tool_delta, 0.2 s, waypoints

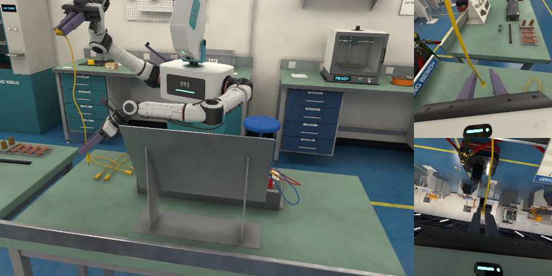R -458 115 1112, -22 37 -90, 97 3 -22, 12. L -468 564 1186, -76 65 -9, -12 0 99, 38. Base. Camera 725, 1 39 92, 100 -3 0

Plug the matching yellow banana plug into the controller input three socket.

R500500500500500500488 L497485500500500500500 B500500500
